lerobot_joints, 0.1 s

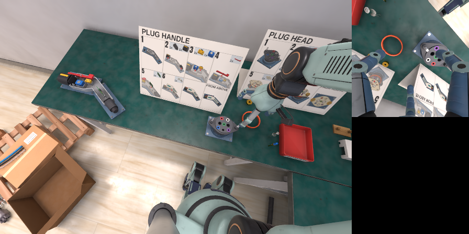R joints -11 4 122 -1 43 -98, 352 73 139, 0 2 -100, -33 94 2, 118, tips 0 -67 147, 58 33 146, -58 34 147. Torso joints 189. Base. Camera 27 235 642, 32 16 -93, 45 -90 0
{"j1.pos": -10.8, "j2.pos": 4.4, "j3.pos": 121.9, "j4.pos": -1.5, "j5.pos": 43.3, "j6.pos": -97.7, "grip.pos": 83, "thumb_x.pos": 0.0, "thumb_y.pos": -66.9, "thumb_z.pos": 146.6, "index_x.pos": 58.1, "index_y.pos": 33.5, "index_z.pos": 146.3, "middle_x.pos": -57.9, "middle_y.pos": 33.6, "middle_z.pos": 146.7, "t1.pos": 188.8, "forward.pos": 0.0, "left.pos": 0.0, "turn_left.pos": 0.0}

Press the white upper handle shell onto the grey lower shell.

{"j1.pos": -1.1, "j2.pos": 5.4, "j3.pos": 120.0, "j4.pos": -0.5, "j5.pos": 44.1, "j6.pos": -109.0, "grip.pos": 83, "thumb_x.pos": 0.0, "thumb_y.pos": -67.6, "thumb_z.pos": 146.2, "index_x.pos": 57.9, "index_y.pos": 34.1, "index_z.pos": 146.1, "middle_x.pos": -58.0, "middle_y.pos": 33.9, "middle_z.pos": 146.2, "t1.pos": 188.8, "forward.pos": 0.0, "left.pos": 0.1, "turn_left.pos": 0.0}
